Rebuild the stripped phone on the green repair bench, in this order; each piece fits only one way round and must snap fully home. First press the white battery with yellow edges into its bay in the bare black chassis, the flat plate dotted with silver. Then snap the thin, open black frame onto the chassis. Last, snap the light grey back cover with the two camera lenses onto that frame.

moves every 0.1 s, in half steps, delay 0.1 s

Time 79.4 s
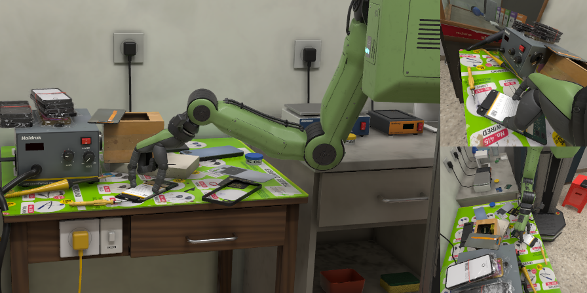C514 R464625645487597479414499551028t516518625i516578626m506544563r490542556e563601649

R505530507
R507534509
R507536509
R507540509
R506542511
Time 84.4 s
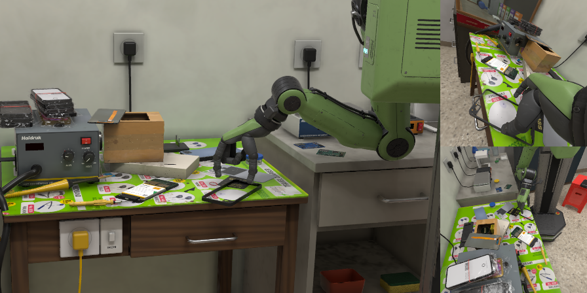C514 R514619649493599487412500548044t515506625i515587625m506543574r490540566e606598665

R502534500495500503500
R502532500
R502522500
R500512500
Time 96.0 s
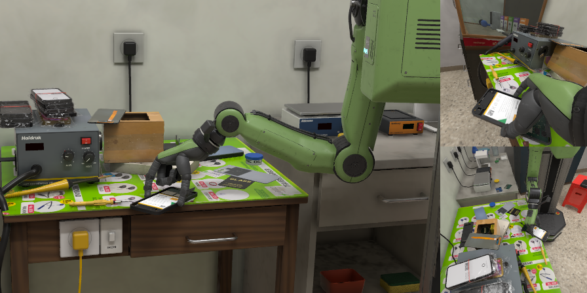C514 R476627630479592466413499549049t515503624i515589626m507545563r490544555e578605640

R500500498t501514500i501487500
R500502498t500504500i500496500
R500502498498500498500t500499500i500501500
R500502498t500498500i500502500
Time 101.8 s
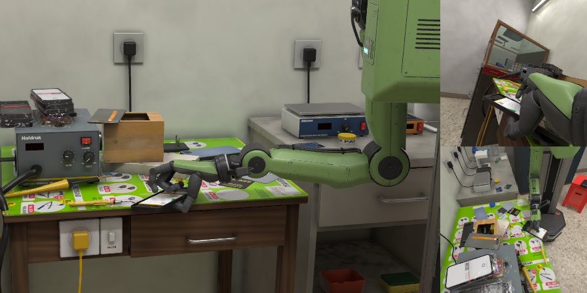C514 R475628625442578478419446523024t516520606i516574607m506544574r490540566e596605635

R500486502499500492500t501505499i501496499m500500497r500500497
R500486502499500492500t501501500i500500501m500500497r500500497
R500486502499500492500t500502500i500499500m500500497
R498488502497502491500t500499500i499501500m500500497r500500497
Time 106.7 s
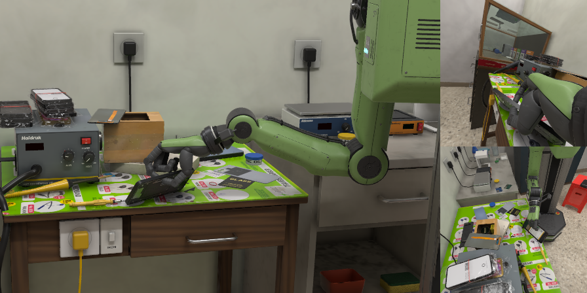C514 R472619628460588475411469533001t517536606i519557607m506545563r489543556e584605639

R478470521496510477500t501508496i501495497
R479474527494514479500t500506497
R480478533493518483500i501495498
R489484539491524484500
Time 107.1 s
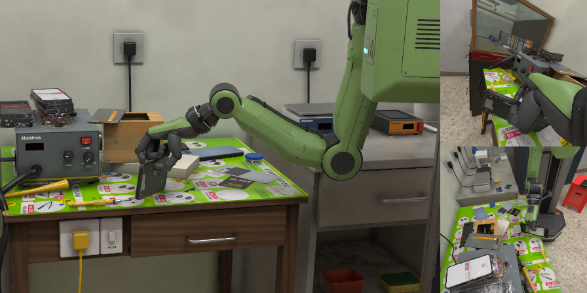C514 R468613632474593475409485540000t518538605i519556606m506545563r489543556e570603642

R499492542491526484500t501506497
R503500539491526480500i500494497
R503508531494522477500
R499516518499512469500
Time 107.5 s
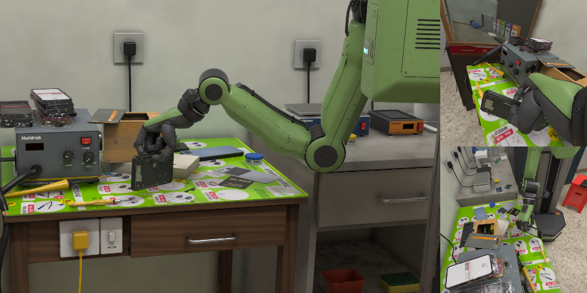C514 R468611640481594472417500556000t517538606i519555607m506545563r489543556e563601648

R493520507502502466500
R487520504502496464500
R483518507502496464500
R480516513503496470500
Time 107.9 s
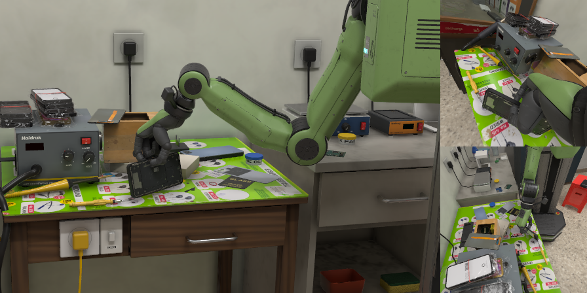C514 R467616643503596473422519559000t517538606i519555607m506545563r489543556e552597647

R479516515502494476500t501505498i501495498
R481518515t500502499i500498499
R481520515502500498500t500499500i500501500
R483524515503500507500t500497500i500502499
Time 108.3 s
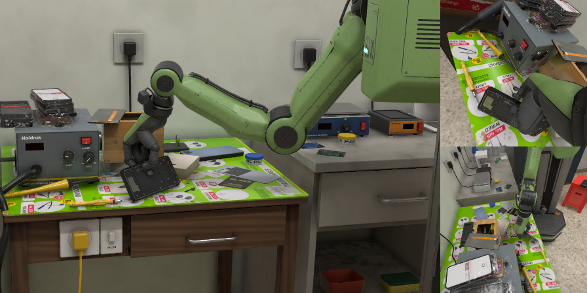C514 R463619645521594475425532558000t518538605i519556608m506545563r489543556e541591647

R487524514502502513500t500499501i500499499
R490524512502504521500t500498501i500500499
R490524510501504527500t500496502i500502499
R492524509501504529500t500495502i500501497
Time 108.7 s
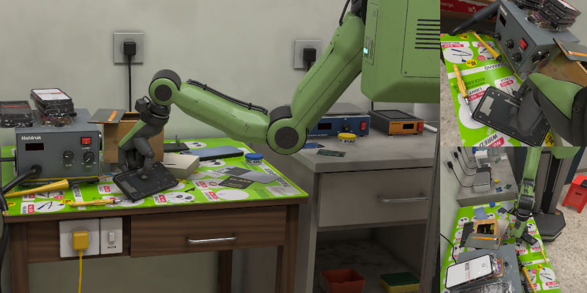C514 R460623648515596476424527559001t517536605i518560609m506545563r489543556e543592648

R494520509501502529500t500495503
R499514506501502520500t500495504i501496495
Rt500495505i502494494
Rt500494506i502493493
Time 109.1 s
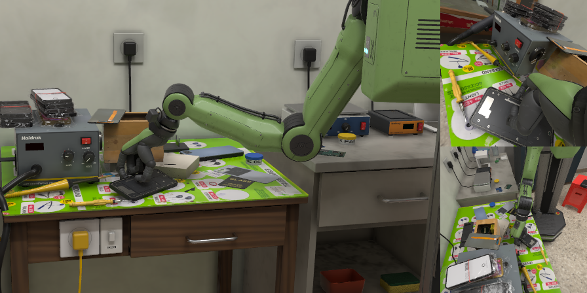C514 R457627649496597476421512560006t518535602i517566611m506545563r489543556e551596650

Rt499494507i502492492
Rt499489507i501495492m500499503r500499502
R502504498501498496500t499488507m500499507r501499505
R503506494502494490500t499485507i501497493m500498507r501499506
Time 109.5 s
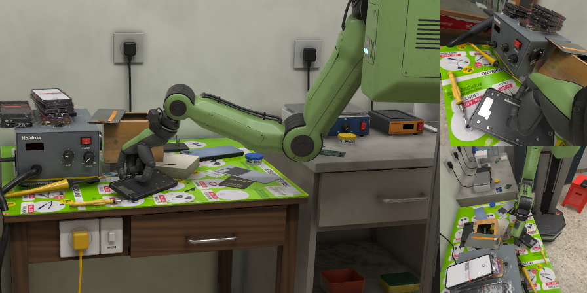C514 R457627649495597475421511560008t518533603i517567609m506545563r489543556e551596650

R503504494504490489500t499490504m500499507r501499506
R505506497506488487500t499489503i500503497m500500505r500499505
R506506501506488489500i500503499r500499504
R506506501506490489500t498491501i499506500m500501502r500499503
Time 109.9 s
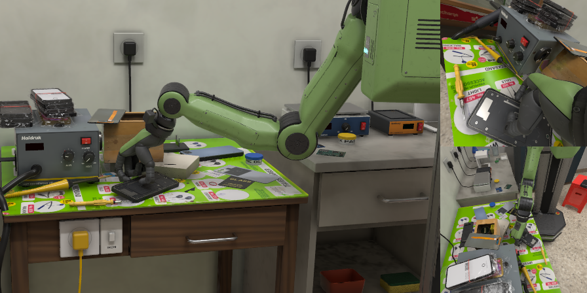C514 R458628648506597478419517556018t517522607i518567604m506543572r490541563e548595648

R504504503505490493500i499505501
R504502501505492497500t499497498i498508501m500500501r500500501
R504502501502494498500t500502498i499505502
Rt500504498i499503502
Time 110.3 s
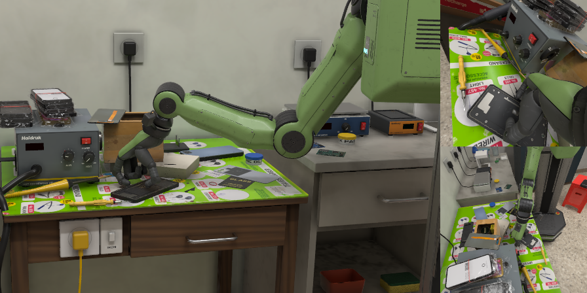C514 R459629648513597482416521550030t516513608i517574605m506544574r490540566e546594648

R500500502t500503499
R495500503502500502500i500500501
R493500507
R493500507
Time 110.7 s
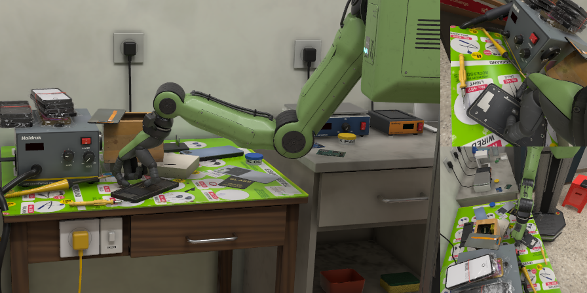C514 R459629649513598483415520549028t516517607i516577607m506543574r490540566e546594648

R491498507502500502500
R491496505501500504500i500501500
R495488503
R500480502
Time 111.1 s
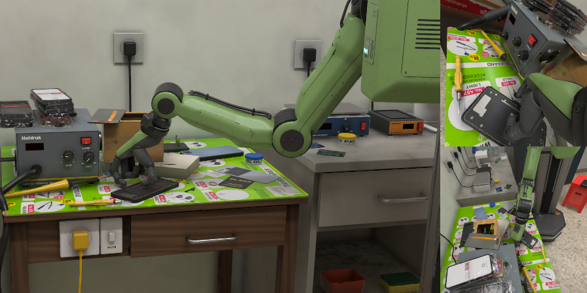C514 R457629650511598483415518549028t516517607i516577607m506543574r490540566e545593649

R500472500
R500470500
R500480500500500500500
R500492500
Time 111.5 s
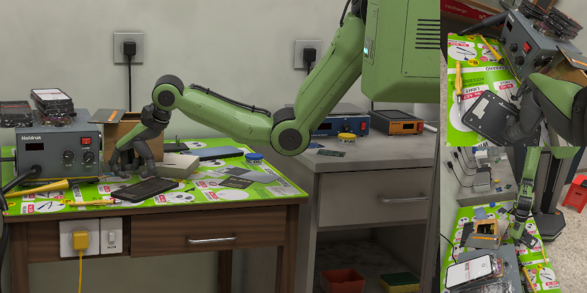C514 R457624651511598484415518550028t516517607i516578607m506543574r490540566e544593649

hold
hold
R522506488497504506500
R545512477494506511500
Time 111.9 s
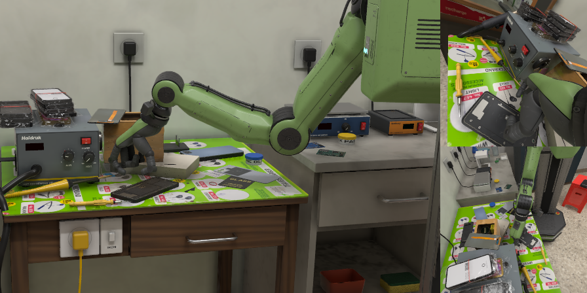C514 R457623651511598484415518550028t516517607i516578607m506543574r490540566e544592649

R556514471492508513500
R551514472492508513500
R536518480492506509500
R520520489
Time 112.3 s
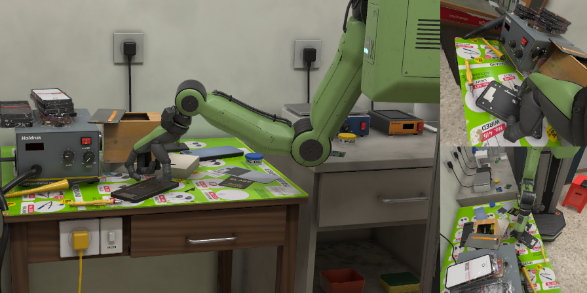C514 R467625645501598478416513553029t516517607i516578607m506543574r490540566e558599648

R507518495
R502516498500500500500
hold
Ri500500501
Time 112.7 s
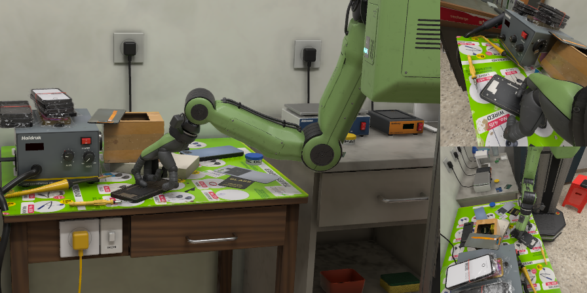C514 R470629644499597476417512554028t516517607i516577606m506543574r490540566e562601648

hold
Ri499500502
R500506498
R500510498
R500516498
R502516498498500498500
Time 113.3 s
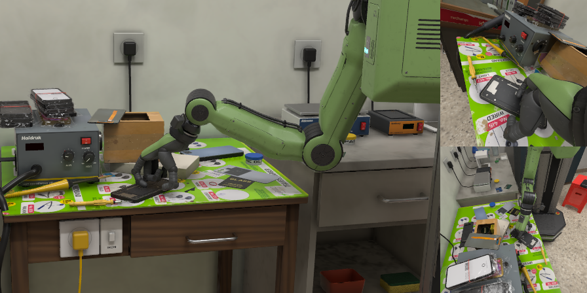C514 R469629644498597476417511554028t516517607i516576607m506543574r490540566e562601648

Ri499502502
Ri499503503
hold
R503512496
R500500498499500496500i499504503
R498488500500500498500i499504503
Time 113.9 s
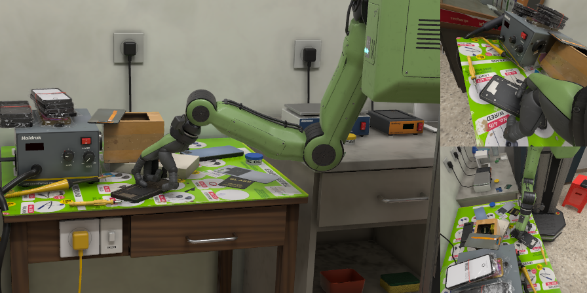C514 R469629644497597477417510554028t516517607i516576607m506543574r490540566e563601648

R489480506501500506500
R480474511502502514500i500501500
R478476512501502516500i500498498
R480482513502502514500
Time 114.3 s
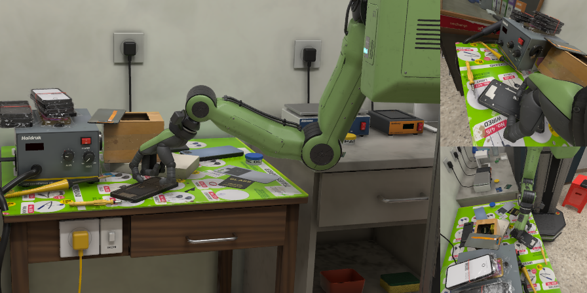C514 R467625646493597477417506555030t516517607i515580610m506543574r490540566e562600649

R486490508501500508500
R496496501499500504500
hold
hold
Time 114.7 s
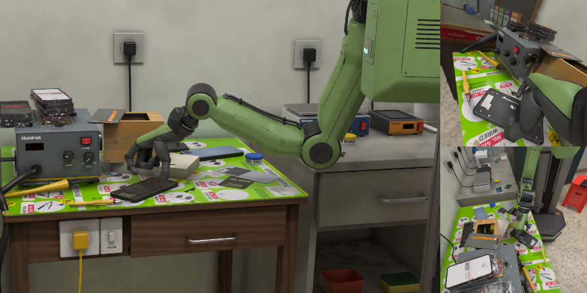C514 R464623647486596478417500555029t516517607i516578608m506543574r490540566e562600651

R500500500500500500500
hold
R500500502
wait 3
Rt501499501i500500502
Rt502495508i499506510
Rt502486515i498517516
Rt497477516i499522514
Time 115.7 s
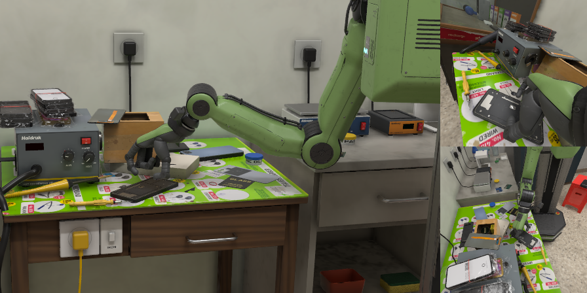C514 R464623647485596478417500555031t517516609i515579611m506543574r490540566e562600651

Rt498477509i501517507
Rt499485502i502508501
Rt500493499i501504499
Ri500503499
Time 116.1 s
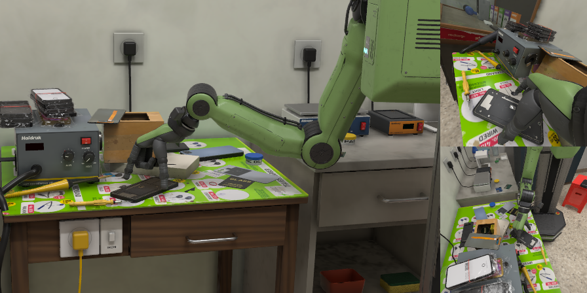C514 R464623647485596478417500555067t515490624i515603625m506543574r490540566e562600651

hold
R500502500t499504501i499495501
R500506500t500509501i500495501
hold
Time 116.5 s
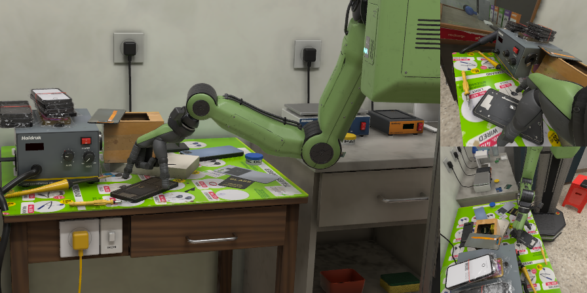C514 R464623647485596478417500555070t515489623i515604624m506543574r490540566e562600651

Rt500503501i500497501
Rt500506501i500492501m500500498r500500498
Rt500503500i500497500m499500500r500500499
Rt500508501i500495501m500500499r500500499
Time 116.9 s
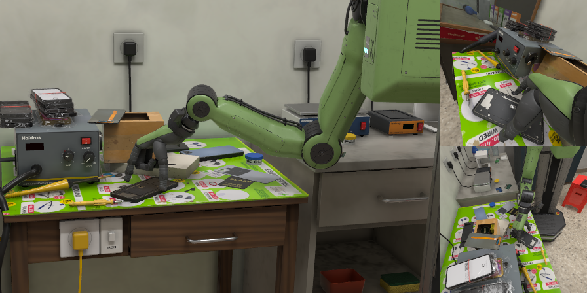C514 R464623647485596478417500555059t515496625i515597626m506543574r490540566e562600651

R500502500t500509500i500494501m500500497r500500497
R500508502t500497499i500502499m500500501r500500501
R500516502502498498500
R500518502
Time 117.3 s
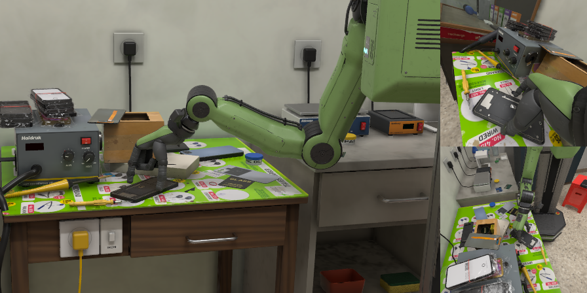C514 R464624647485596478417500555046t515505625i515590627m506543572r490540563e563600651

R500516500500500500500
hold
R500504500t500499500
hold
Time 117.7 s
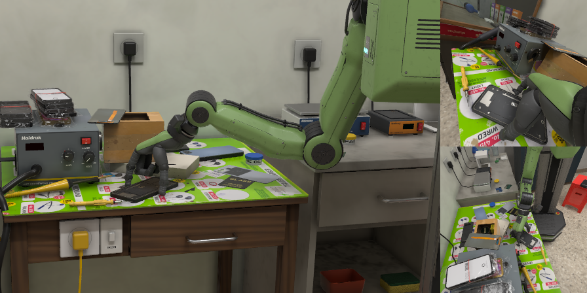C514 R464627648486597478416500555057t515498624i515596625m506543574r490540566e563600651

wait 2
Rt500509500i500491500
Rt500504501i500495501
Rt500512501i500488501m500500498r500500498
Rt501520500i501481500m501500497r500500497
